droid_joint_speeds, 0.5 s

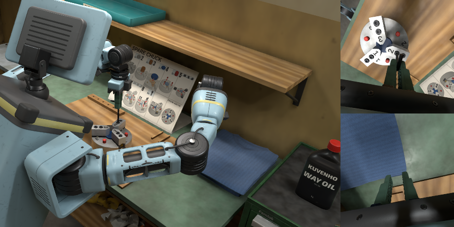R joints 131 42 -83 74 -87 106 -58, 601 -321 161, 0 -1 -100, -100 0 0, 22. L joints 132 12 -76 89 101 -106 -164, 476 8 189, 0 0 -100, 90 44 0, 6. Torso joints 354. Base. Camera -377 -901 893, 69 52 -50, 65 -75 11

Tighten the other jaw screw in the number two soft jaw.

[0.01, 0.00, 0.00, 0.00, 0.00, 0.01, 0.00, 0.80, 0.11, 0.01, -0.10, -0.01, 0.10, 0.08, 1.27, 1.00, -0.003, 0.000, 0.000, 0.000]
